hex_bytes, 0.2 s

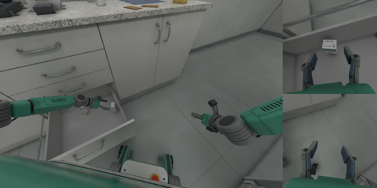R 332 482 246, 11 77 63, 99 0 -17, 68. L -290 681 447, 64 71 30, 43 0 -90, 76. Base. Head 10 50. Camera 823, 0 77 64, 100 0 0

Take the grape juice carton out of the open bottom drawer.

8038027FC8008008006A180A809804800800800585800800800800800
